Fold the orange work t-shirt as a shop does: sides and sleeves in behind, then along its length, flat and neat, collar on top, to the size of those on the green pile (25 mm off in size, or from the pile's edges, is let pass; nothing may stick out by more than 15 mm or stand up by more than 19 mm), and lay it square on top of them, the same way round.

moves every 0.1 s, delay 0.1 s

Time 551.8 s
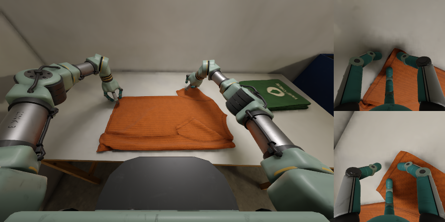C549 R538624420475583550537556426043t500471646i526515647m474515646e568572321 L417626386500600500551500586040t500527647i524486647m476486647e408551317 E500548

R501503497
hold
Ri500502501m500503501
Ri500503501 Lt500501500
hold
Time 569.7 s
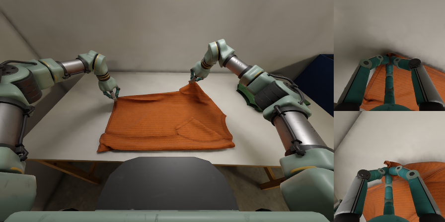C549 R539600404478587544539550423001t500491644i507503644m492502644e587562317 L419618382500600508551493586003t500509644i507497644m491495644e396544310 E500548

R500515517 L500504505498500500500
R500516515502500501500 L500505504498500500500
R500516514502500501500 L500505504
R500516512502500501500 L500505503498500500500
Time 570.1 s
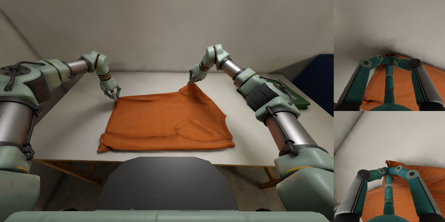C549 R539606409477586546538552423001t500491644i507503644m492502644e583564318 L419620384500600505551495586003t500509644i507497644m491495644e400546313 E500548

R500516511502500501500 L500505503
R501515509 L501505502498500501500
R501513508 L500504501
R501508505501500500500 L501502500
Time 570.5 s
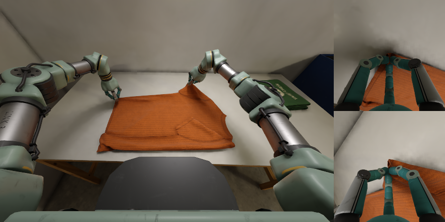C549 R539611414476585548538553424001t500491644i507503644m492502644e578567319 L418623385500600503551497586003t500509644i507497644m491494644e404548315 E500548

hold
hold
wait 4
R501498497
hold
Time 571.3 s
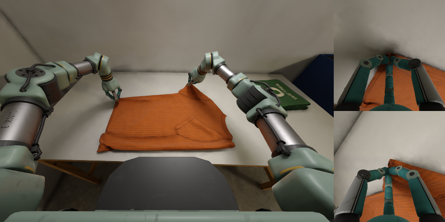C549 R539613415476584548538554425001t500491644i507503644m492502644e576568319 L418623386500600503551498586003t500509644i507497644m491494644e405549315 E500548

hold
hold
hold
R500495495 L500497497
R500491492 L500496496
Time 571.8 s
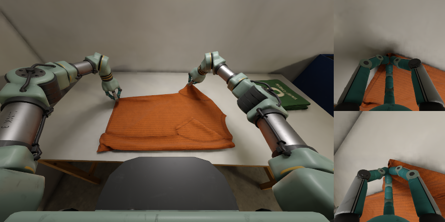C549 R539613415476584548538554425001t500491644i507503644m492502644e577568319 L418623386500600503551498586003t500509644i507497644m491494644e405549315 E500548

R500488489 L500494495501500500500
R500486487499500500500 L501493495
R501486486 L501493495
R501485485 L501493495501500500500
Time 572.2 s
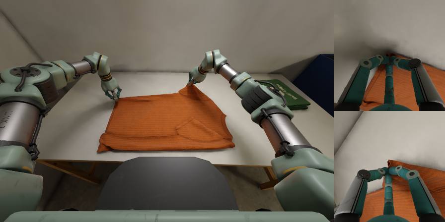C549 R539610412476585548538553424001t500491644i507503644m492502644e580567319 L418622385500600504551497586003t500509644i507497644m491494644e403548315 E500548

R501486484499500499500e508499498 L500493494
R501485483 L500492494502500500500
R500486482498500499500 L500493494
R500485482 L501493494
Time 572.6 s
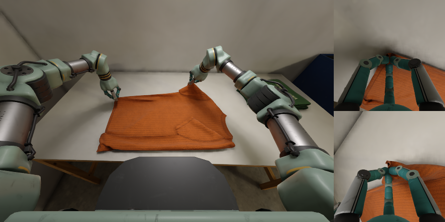C549 R539605407477585547539552424001t500491644i507503644m492502644e584566317 L418620384500600505551496586003t500509644i507497644m491495644e401546313 E500548

R500486481 L501493494501499499500
R500488480499500500500 L501493493
R501489479498500500500 L500493493502500500500
R500489479 L501493492
